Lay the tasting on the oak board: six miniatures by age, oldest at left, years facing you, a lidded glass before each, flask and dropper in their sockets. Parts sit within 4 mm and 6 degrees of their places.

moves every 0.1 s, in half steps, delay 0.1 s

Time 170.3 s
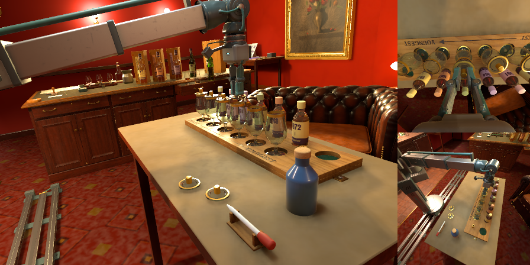C518 R530537452500600501457499590013e506484443

R500518500
R500514500
R500512500
R500510500
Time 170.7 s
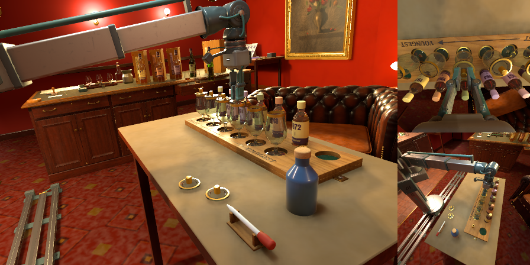C518 R530540452500600501457499590013e506487443

hold
R500504500
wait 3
R500502500500500500519
hold
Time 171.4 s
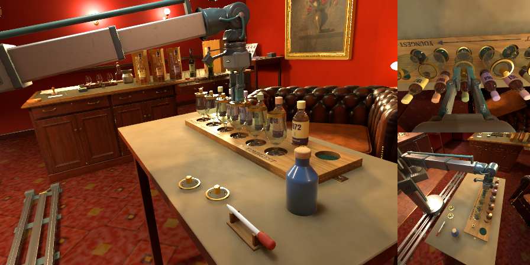C518 R530541452500600501457499590013e506488443

hold
hold
hold
hold
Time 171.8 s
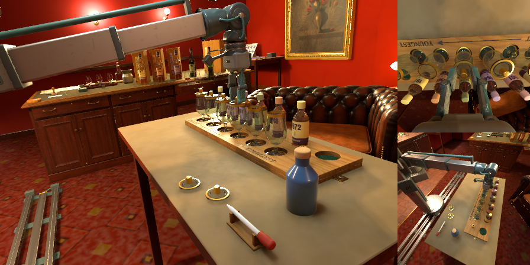C518 R530541452500600501457499590032e506488443

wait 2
R498482499
R495466493500500500512
R486446473
R473442448
